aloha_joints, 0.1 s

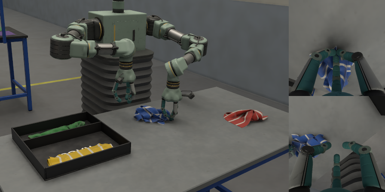R joints 88 44 -95 127 -128 104 40, 391 -180 100, 0 0 -100, -98 -19 0, 34, tips 0 -25 147, 22 12 147, -22 12 146. L joints 82 9 -99 79 -124 94 30, 519 -6 19, -1 0 -100, 97 -23 -1, 1, tips 0 8 146, 8 -6 146, -6 -6 147. Torso joints 395. Base. Camera 1636 -984 655, -76 56 -34, 58 81 4
[1.431, 0.157, -1.720, 1.386, -2.169, 1.645, 0.518, 0.01, 0.000, 0.008, 0.146, 0.008, -0.006, 0.146, -0.006, -0.006, 0.147, 1.542, 0.774, -1.650, 2.224, -2.226, 1.816, 0.690, 0.24, 0.000, -0.025, 0.147, 0.022, 0.012, 0.147, -0.022, 0.012, 0.146, 0.395, 0.000, 0.000, 0.000]

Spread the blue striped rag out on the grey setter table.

[1.466, 0.171, -1.708, 1.392, -2.150, 1.676, 0.530, 0.21, 0.000, -0.017, 0.130, -0.021, 0.012, 0.121, 0.024, 0.013, 0.120, 1.542, 0.775, -1.650, 2.225, -2.227, 1.817, 0.691, 0.24, 0.000, -0.025, 0.147, 0.022, 0.012, 0.147, -0.022, 0.012, 0.146, 0.395, 0.000, 0.000, 0.000]
